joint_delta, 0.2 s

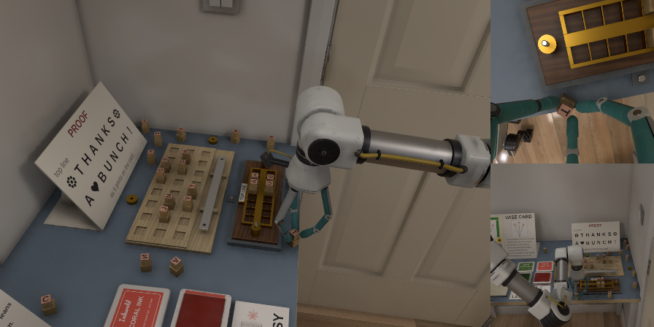R joints -4 49 -10 114 46 -94 135, 395 -424 32, 0 0 -100, -34 -94 0, 20, tips 0 -25 200, 10 6 200, -10 6 200. Torso joints 489. Base. Camera 234 145 691, 35 -68 -64, -87 -49 5

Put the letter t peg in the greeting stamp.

R500500500501500500500480t500507501i495497500m505497500 B500500500
